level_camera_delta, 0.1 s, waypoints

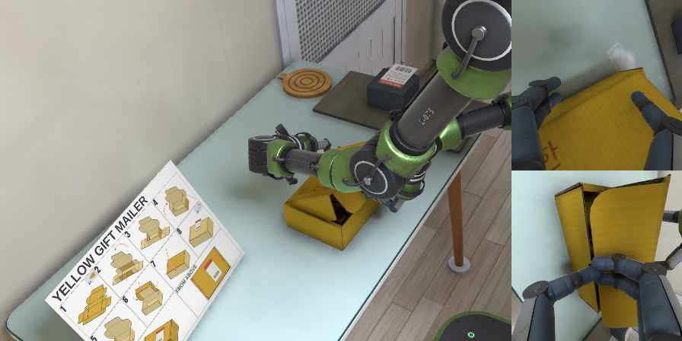R 126 998 1030, -56 70 44, -55 -72 43, 0, tips 0 -5 128, 12 3 130, -12 3 130. L -8 1004 1170, 15 84 52, 87 -36 34, 94, tips 0 56 145, 12 -55 146, -12 -55 146. Base. Camera 1114, -9 65 76, 99 14 0

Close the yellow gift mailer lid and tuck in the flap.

R500500500500500500500t500500500i500500499m500499499 L513507508500500500501t500500500i500500500m500500500 B500501500
